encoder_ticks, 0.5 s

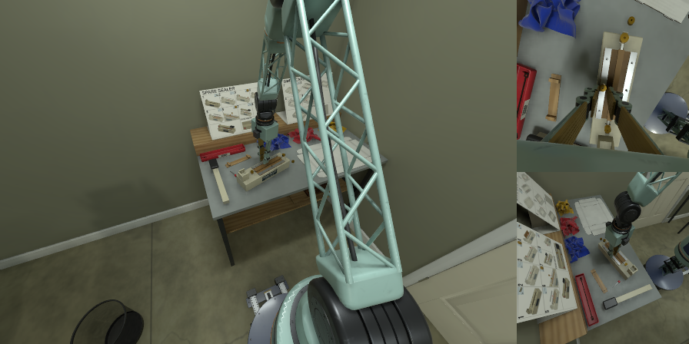R joints 11 44 106 -1 30 64, 780 -145 101, 1 -1 -100, -96 -27 -1, 23. Torso joints 161. Camera 55 180 792, 65 -26 -71, -37 -93 0
2172,2551,3249,2042,2386,2775,23,161

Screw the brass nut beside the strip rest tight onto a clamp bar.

2175,2557,3234,2048,2399,2767,22,161
